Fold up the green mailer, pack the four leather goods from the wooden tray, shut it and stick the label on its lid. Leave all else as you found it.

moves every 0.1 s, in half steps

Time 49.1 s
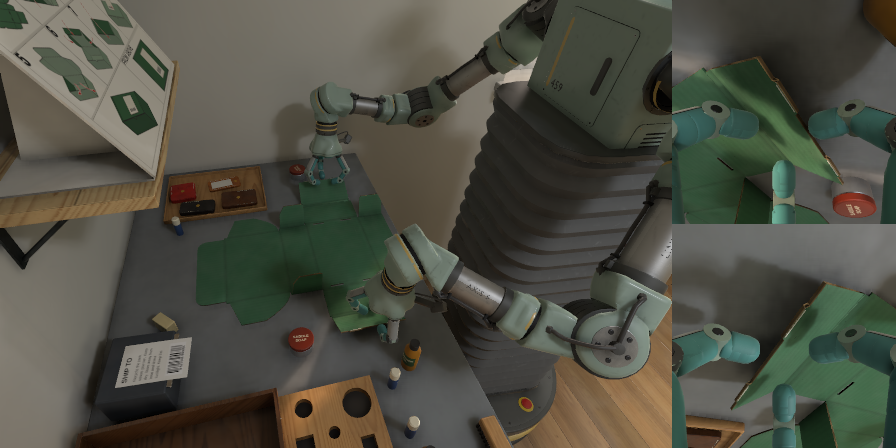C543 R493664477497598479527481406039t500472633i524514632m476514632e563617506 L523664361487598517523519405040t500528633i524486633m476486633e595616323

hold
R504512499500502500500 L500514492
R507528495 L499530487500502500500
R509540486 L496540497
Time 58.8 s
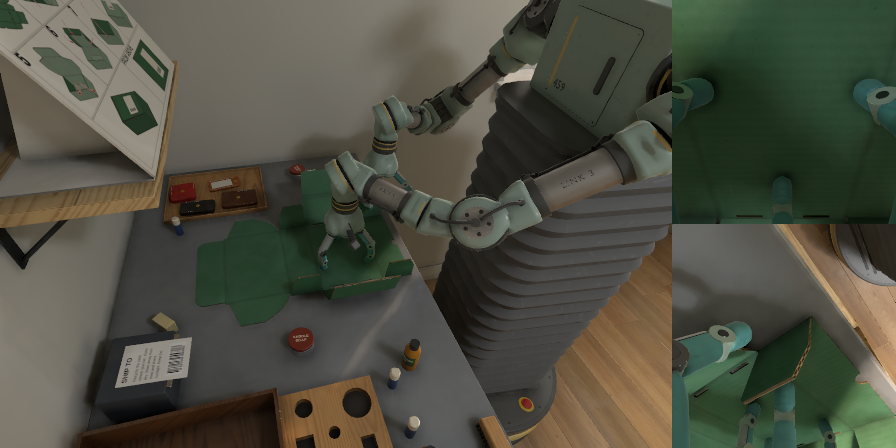C543 R528661454492599489556495418106t500464647i598556627m469518646e578625510 L507670412501600501427501431111t500564646i556468646m447468647e564608372

Li499500501m492502501
hold
Rt500514502m508495503 Lm491502500
Rt500518499m513492498
Rt500519498m515491497 Lm490502499
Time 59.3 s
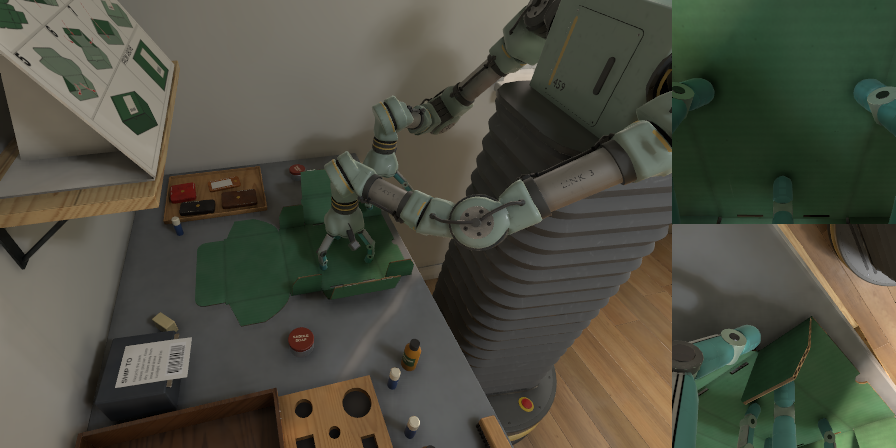C543 R528661454492599489556495418095t500475648i598556627m475515648e578625510 L507670412501600501427502432111t500564646i555468647m447468647e564608372

Rt500522494m516490494
Rt500520493m514492495 Lm489501499
Rt500519492m513492495 Li499500500
Rt500516492m513492494 Lm494501500
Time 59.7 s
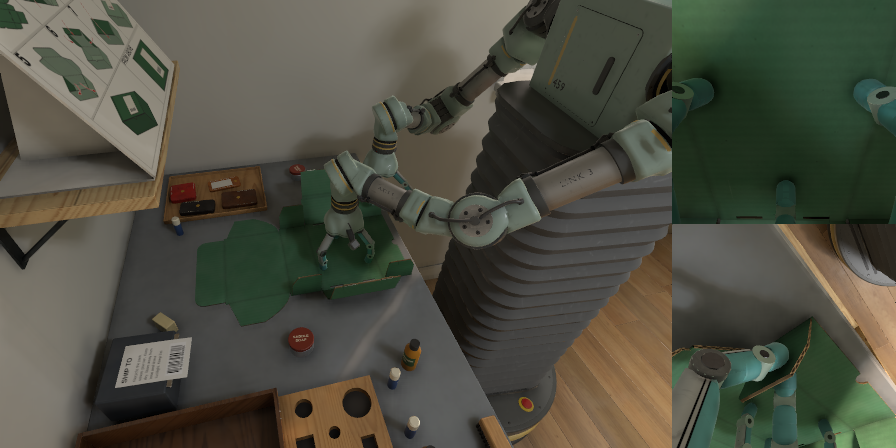C543 R528661455492599489556495418070t500496643i598556627m489508643e578625510 L507671412501600500427501431114t500564646i556468647m441468646e564607373

Rt500517490m513491493
Rt500515491m512489492 Lt500502501m498501501
Lm500501501
Rm511487492 Lt500501500i498501500m501500501
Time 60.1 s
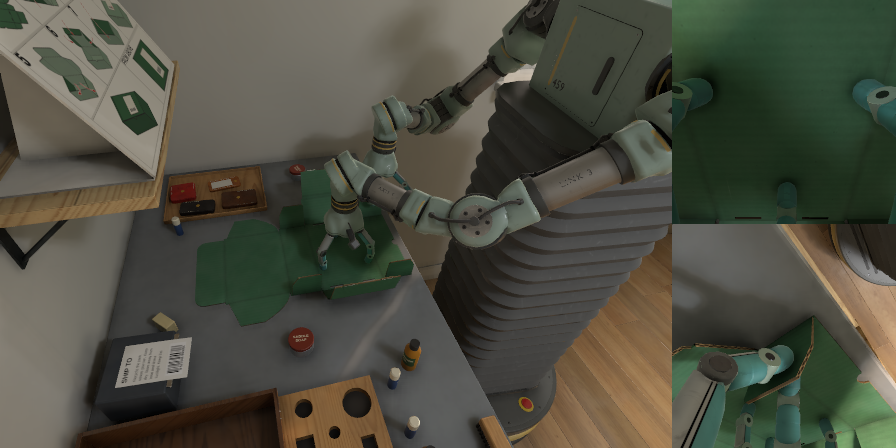C543 R528661454492599489556495418069t500499643i598556627m490510644e578625510 L506671412501600500428500431116t500563647i556467647m439468646e564607373

Lt500496501i493504501m509502502
Lt500491500i488507501m515506502
Lt500488501i483510501m520509502
R498494502 L509522498m519509502
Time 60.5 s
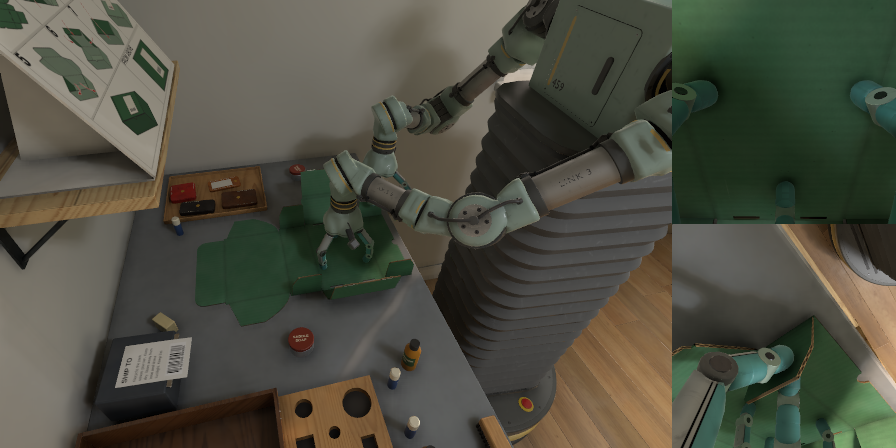C543 R528661455492599488556495418069t500499643i598556627m490510644e578625510 L506670412501600500428500431108t500561647i551471647m442468646e564607373

R485488501 L511524496495500497500t500491501i488507501m516508502
R472480496 Lt500496500i496502500m511505501
R462476488500500498500 L513526495t500499500i500500501m508504501
R451476480501500496500 Lt500502500i501498501m505502501
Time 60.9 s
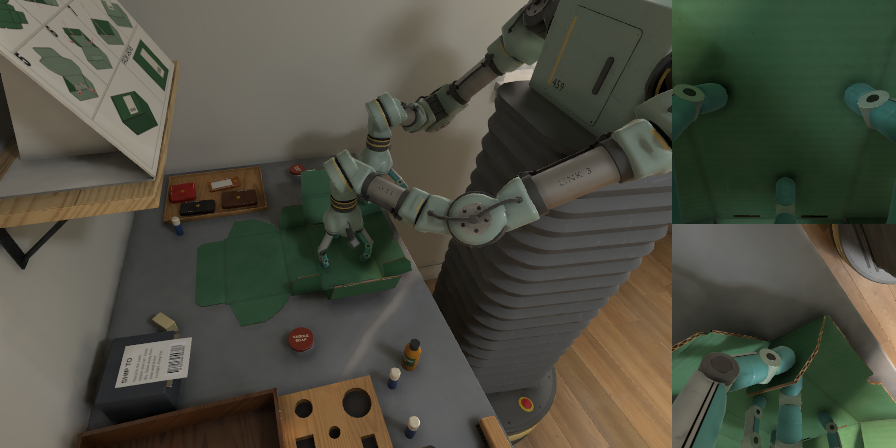C543 R524659454493599489557495418069t500501642i598556627m492512644e574623509 L506670413501600500428500431100t500557647i548474647m446471646e563607373

R444482474501498494500e446482456 Lt500503500i503497501m504500501
R437490470503496495500e450486447 Lt500504500m502499501
R435502470503494496500 Li504495500
R438512475503496496500 Lt500504500i505495500m501498501
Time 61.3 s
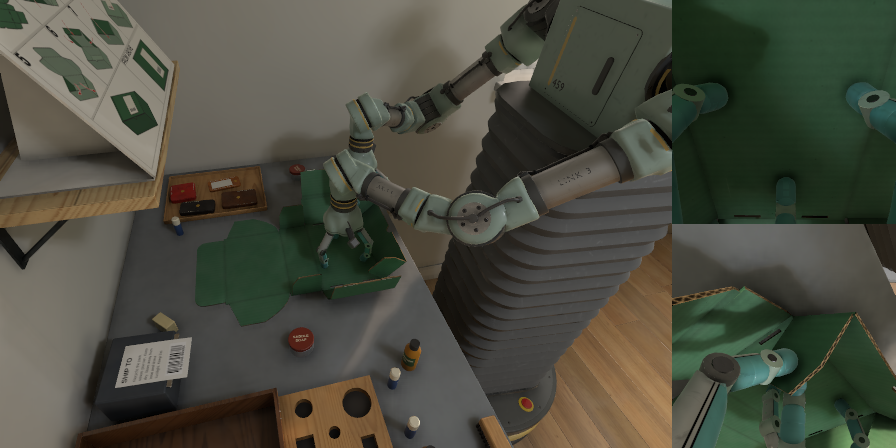C543 R514658450497599490559494419071t500503640i598556627m494514643e565620502 L506670413501600500428500431101t500558647i548474647m446471646e563607374

R443522478501498496500 Lt500504500
R453526482
R462530486 Li506495500m500498501
R473524490
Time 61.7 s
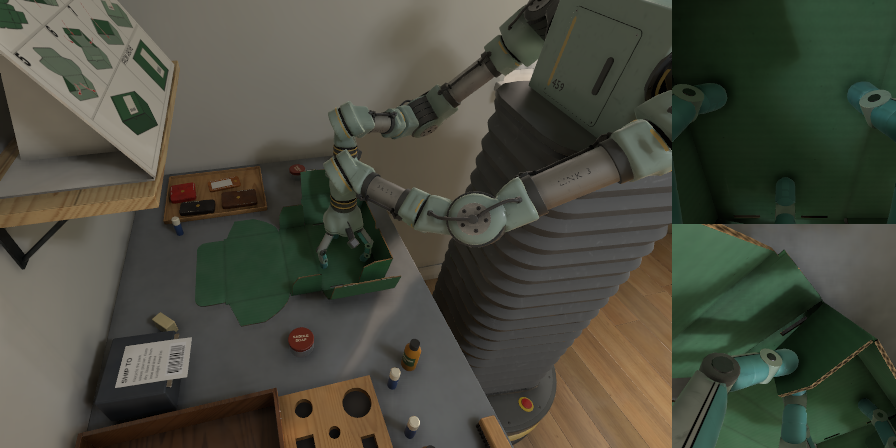C543 R506662447499600490559493420072t500503640i598556627m495515643e561619494 L506670413501600500428500431102t500560647i549473646m446470646e563607373

hold
R495506497
hold
L512524492495500497500
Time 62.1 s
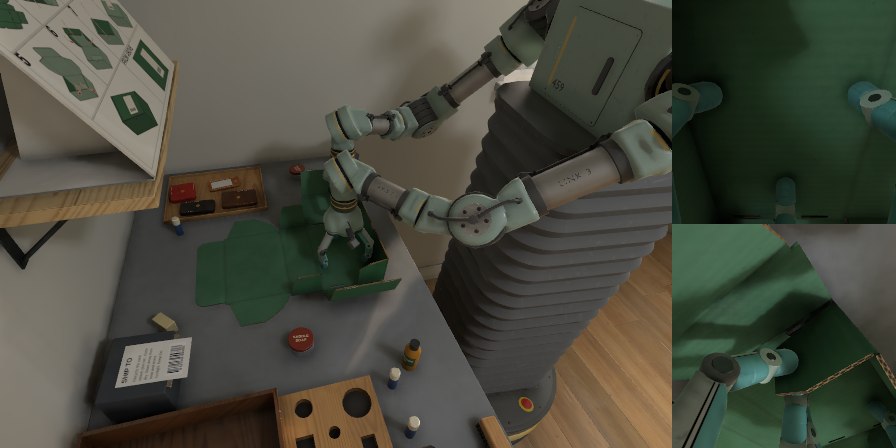C543 R505663447499600490559493420072t500503640i598556627m495515643e561619493 L506671413500600500428500431104t500560647i551472646m446470646e564607373

Lt500503500
Rt500480507m492504499
Rt500485504
Rt500486502m492505499
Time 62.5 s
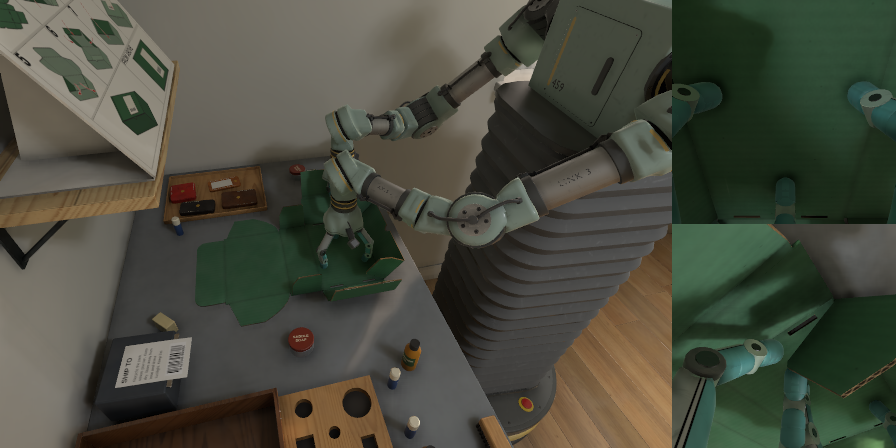C543 R504664447498599490559493420079t500489644i598556627m490517642e561619493 L506671413500600500428500431104t500560647i551471646m446470646e564607373

Rt500486500m489503500
Rt500483502m486503502
Rt500479503m485505502
Rt500485502m490504502
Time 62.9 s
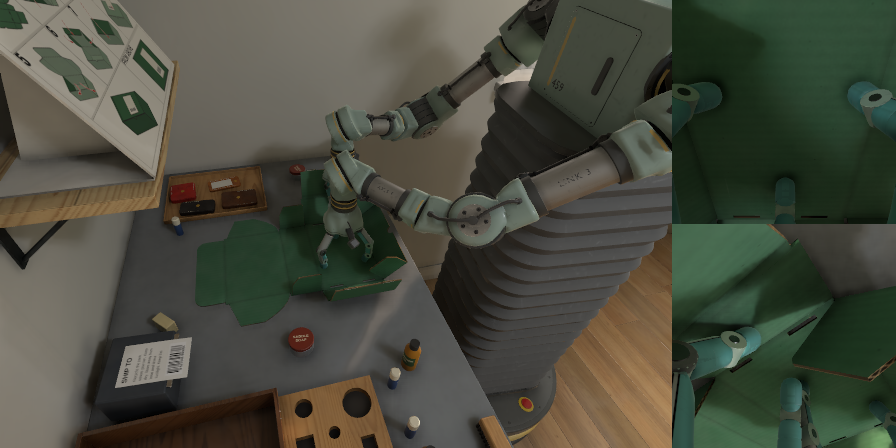C543 R505664446498599490559493420102t500469646i598556627m475521643e561619493 L506671413500600500428500431104t500560647i551471646m446470646e564607373

hold
hold
hold
hold
R500464500
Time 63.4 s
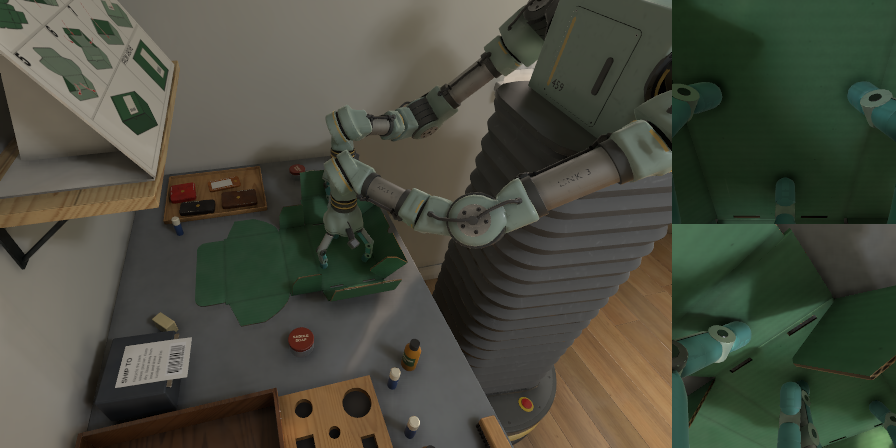C543 R505664446498600490559493420107t500464647i598556627m472523644e561619493 L506671413500600500428500431104t500560647i551471646m446470646e564607373

R498432498
R483416494500502500500m499499501e461464502
R467430493500506500500m498497502e458462487
R441454488500510502500m498496502e456464464
